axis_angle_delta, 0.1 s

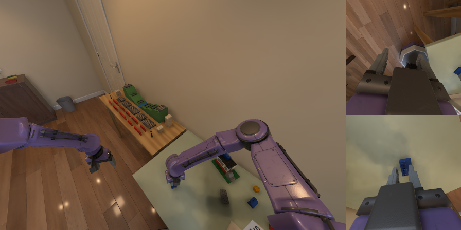R 383 -49 43, 1 -1 -100, -10 100 -1, 27. L 474 325 141, 0 0 -100, 9 -100 0, 73. Base. Camera 134 -9 768, 75 -8 -65, -11 -99 0

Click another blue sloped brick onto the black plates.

right position: 0.0 0.0 -1.2; rotation: 0.27 -0.08 0.96 0.3
left position: 0.0 0.0 0.0
base: 0.0 0.0 0.0
